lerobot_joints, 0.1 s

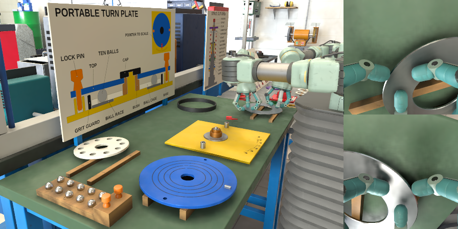R joints 88 59 -92 129 -124 93 47, 402 -227 16, 9 15 -98, -99 8 -8, 32, tips 0 -24 133, 20 12 132, -20 12 132. L joints 86 1 -88 76 -118 101 -20, 487 -104 16, -10 -15 -98, 44 -89 9, 32, tips 0 24 133, 21 -11 132, -21 -12 133. Torso joints 290. Base. Camera -100 1143 424, 61 -73 -31, -76 -65 1
{"right_j1.pos": 87.5, "right_j2.pos": 58.6, "right_j3.pos": -91.9, "right_j4.pos": 129.3, "right_j5.pos": -123.8, "right_j6.pos": 93.0, "right_j7.pos": 47.5, "right_grip.pos": 22, "right_thumb_x.pos": 0.0, "right_thumb_y.pos": -24.2, "right_thumb_z.pos": 132.6, "right_index_x.pos": 20.5, "right_index_y.pos": 12.0, "right_index_z.pos": 132.3, "right_middle_x.pos": -20.5, "right_middle_y.pos": 11.9, "right_middle_z.pos": 132.3, "left_j1.pos": 86.0, "left_j2.pos": 1.1, "left_j3.pos": -88.1, "left_j4.pos": 76.3, "left_j5.pos": -118.1, "left_j6.pos": 101.0, "left_j7.pos": -20.5, "left_grip.pos": 22, "left_thumb_x.pos": 0.0, "left_thumb_y.pos": 23.9, "left_thumb_z.pos": 132.9, "left_index_x.pos": 20.5, "left_index_y.pos": -11.4, "left_index_z.pos": 132.1, "left_middle_x.pos": -20.8, "left_middle_y.pos": -11.8, "left_middle_z.pos": 132.9, "t1.pos": 289.8, "forward.pos": 0.0, "left.pos": 0.0, "turn_left.pos": 0.0}

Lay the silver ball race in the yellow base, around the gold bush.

{"right_j1.pos": 87.0, "right_j2.pos": 57.5, "right_j3.pos": -92.0, "right_j4.pos": 128.6, "right_j5.pos": -124.4, "right_j6.pos": 92.7, "right_j7.pos": 48.1, "right_grip.pos": 22, "right_thumb_x.pos": 0.0, "right_thumb_y.pos": -23.9, "right_thumb_z.pos": 132.9, "right_index_x.pos": 20.1, "right_index_y.pos": 12.3, "right_index_z.pos": 132.3, "right_middle_x.pos": -20.1, "right_middle_y.pos": 12.3, "right_middle_z.pos": 132.3, "left_j1.pos": 85.6, "left_j2.pos": 0.4, "left_j3.pos": -88.2, "left_j4.pos": 76.4, "left_j5.pos": -118.4, "left_j6.pos": 100.6, "left_j7.pos": -19.6, "left_grip.pos": 22, "left_thumb_x.pos": 0.0, "left_thumb_y.pos": 24.3, "left_thumb_z.pos": 132.9, "left_index_x.pos": 20.9, "left_index_y.pos": -11.4, "left_index_z.pos": 132.2, "left_middle_x.pos": -20.9, "left_middle_y.pos": -12.2, "left_middle_z.pos": 133.3, "t1.pos": 289.8, "forward.pos": 0.0, "left.pos": 0.0, "turn_left.pos": 0.0}
